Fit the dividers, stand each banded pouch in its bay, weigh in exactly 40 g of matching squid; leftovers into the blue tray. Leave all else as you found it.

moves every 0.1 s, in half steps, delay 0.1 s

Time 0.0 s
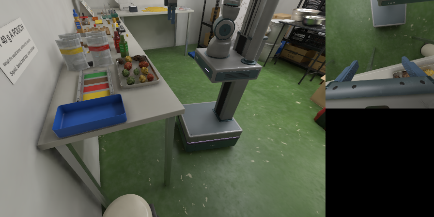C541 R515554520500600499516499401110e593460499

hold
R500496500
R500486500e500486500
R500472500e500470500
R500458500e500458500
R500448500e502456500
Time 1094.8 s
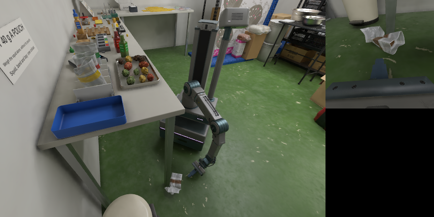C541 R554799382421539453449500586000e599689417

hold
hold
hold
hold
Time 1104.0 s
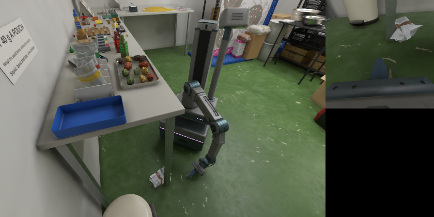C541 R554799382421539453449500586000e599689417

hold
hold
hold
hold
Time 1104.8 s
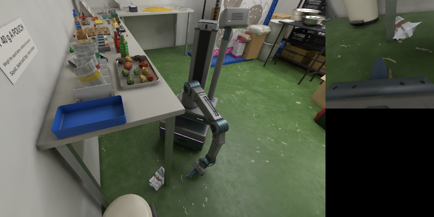C541 R554799382421539453449500586000e599689417

hold
hold
hold
hold
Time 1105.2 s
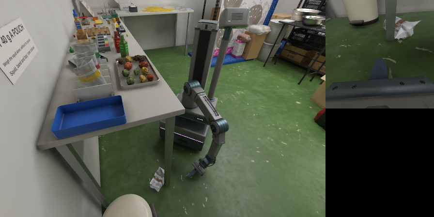C541 R554799382421539453449500586000e599689417

hold
hold
hold
hold
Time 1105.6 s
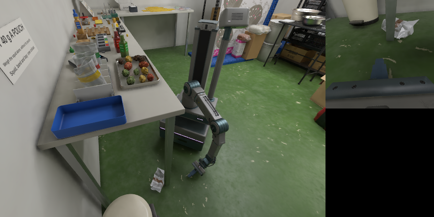C541 R554799382421539453449500586000e599689417

hold
hold
hold
hold
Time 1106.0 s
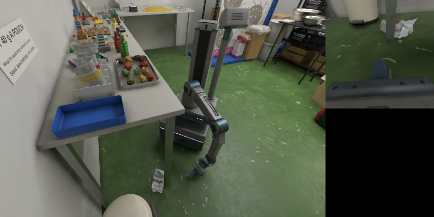C541 R554799382421539453449500586000e599689417

hold
hold
hold
hold
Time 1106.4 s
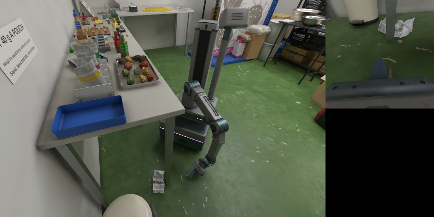C541 R554799382421539453449500586000e599689417

hold
hold
hold
hold
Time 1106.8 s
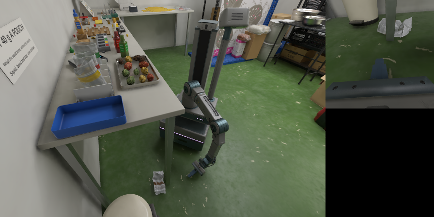C541 R554799382421539453449500586000e599689417

hold
hold
hold
hold
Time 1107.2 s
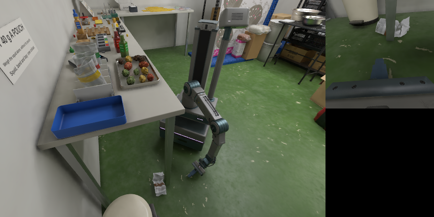C541 R554799382421539453449500586000e599689417

hold
hold
hold
hold
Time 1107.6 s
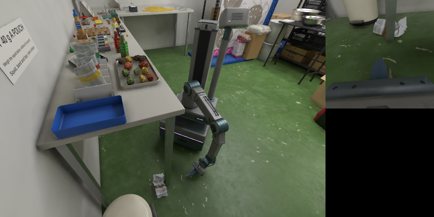C541 R554799382421539453449500586000e599689417

hold
hold
hold
hold
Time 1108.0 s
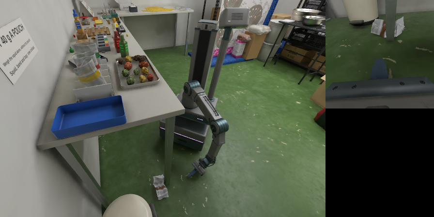C541 R554799382421539453449500586000e599689417

hold
hold
hold
hold
